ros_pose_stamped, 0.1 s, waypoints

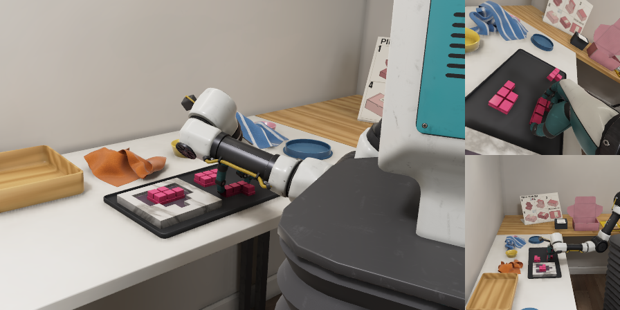R 466 -385 26, 18 -7 -98, -37 -93 0, 38, tips 15 10 124, 15 82 125, 6 44 71, -9 40 63, -21 39 57. Base. Camera -33 563 468, 45 -83 -33, -88 -48 3
pose: {position: {x: 0.4656, y: -0.3848, z: 0.0259}, orientation: {x: 0.978, y: -0.185, z: 0.094, w: 0.018}}
gripper: {position: 0.0383}
thumb: {thumb_x: 0.0151, thumb_y: 0.0096, thumb_z: 0.1243}
index: {index_x: 0.0153, index_y: 0.0821, index_z: 0.1255}
middle: {middle_x: 0.0062, middle_y: 0.0437, middle_z: 0.0712}
ring: {ring_x: -0.0095, ring_y: 0.0404, ring_z: 0.0629}
little: {little_x: -0.0206, little_y: 0.0388, little_z: 0.0566}
base: {forward: 0.0000, left: 0.0000, turn_left: 0.000}

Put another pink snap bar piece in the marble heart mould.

pose: {position: {x: 0.4682, y: -0.3818, z: 0.0482}, orientation: {x: 0.978, y: -0.187, z: 0.095, w: 0.017}}
gripper: {position: 0.0243}
thumb: {thumb_x: 0.0160, thumb_y: 0.0274, thumb_z: 0.1224}
index: {index_x: 0.0164, index_y: 0.0652, index_z: 0.1235}
middle: {middle_x: 0.0062, middle_y: 0.0437, middle_z: 0.0673}
ring: {ring_x: -0.0100, ring_y: 0.0404, ring_z: 0.0593}
little: {little_x: -0.0204, little_y: 0.0390, little_z: 0.0545}
base: {forward: 0.0001, left: 0.0009, turn_left: 0.001}
